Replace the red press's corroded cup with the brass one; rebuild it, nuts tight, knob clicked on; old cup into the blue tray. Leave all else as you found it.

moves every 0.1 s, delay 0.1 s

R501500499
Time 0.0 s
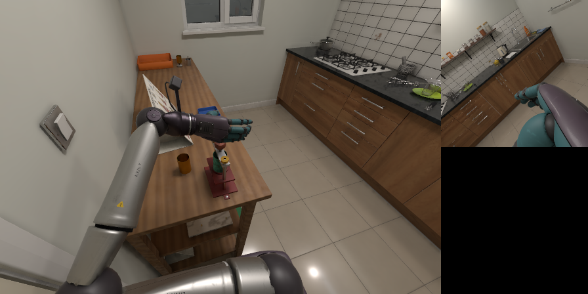C544 R511579363551534579584500445096t515488623i521606624m504606625r487607622l472604602e448597256

B500497502
B498491507
R503499500 B496481514
B495471521
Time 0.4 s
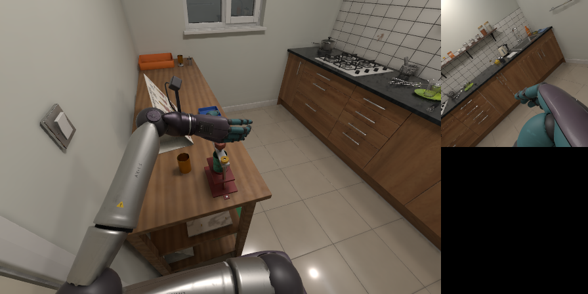C544 R511579363551534579584499445096t515488623i521606624m504606625r487607622l472604602e449597256

R504499499 B494461528
B493453534
B492446539
B491441543
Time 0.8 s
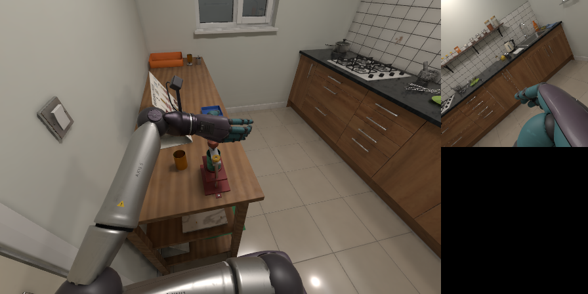C544 R511579363551534579584500445096t515488623i521606624m504606625r487607622l472604602e448597256

B490436546
B490432549
B490430550
B491430551
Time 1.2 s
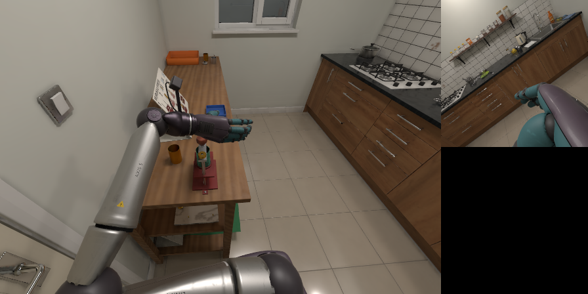C544 R511579363551534579584500445096t515488623i521606624m504606625r487607622l472604602e444597258

B491431550
B491434548
B491438545
B491443542
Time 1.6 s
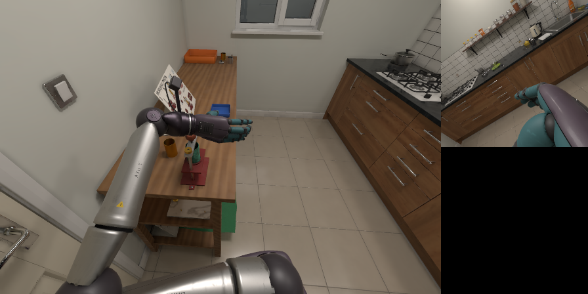C544 R510579363551534579584500445096t515488623i521606624m504606625r487607622l472604602e447598256

B492449537
B493457532
B494465526
B495474519
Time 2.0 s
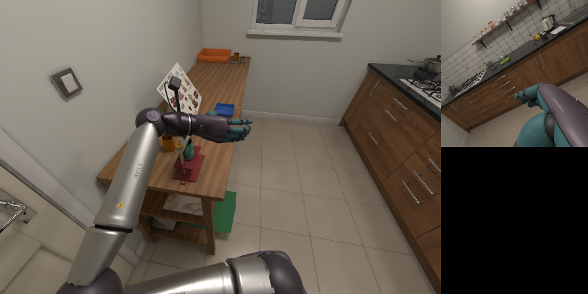C544 R510579363551534579584500445096t515488623i521606624m504606625r487607622l472604602e446598256

B497484512
B499493505
B502494504
B505488509
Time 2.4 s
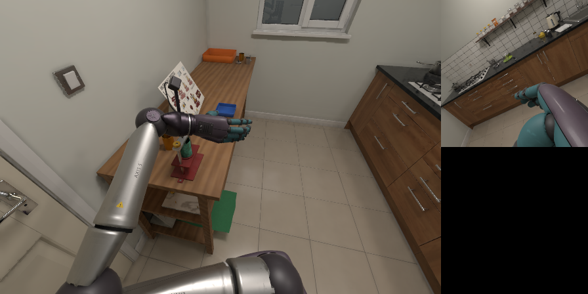C544 R510579363551534579584500445096t515488623i521606624m504606625r487607622l472604602e448598256

B508478517
B512468524
B515460530
B518453536
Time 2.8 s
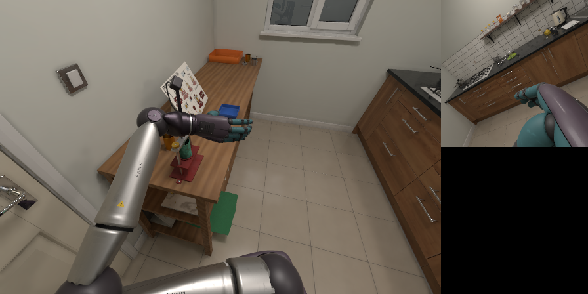C544 R511579363551534579584500445096t515488623i521606624m504606625r487607622l472604602e446597256

B521448541
B524443545
B525439547
B526436549
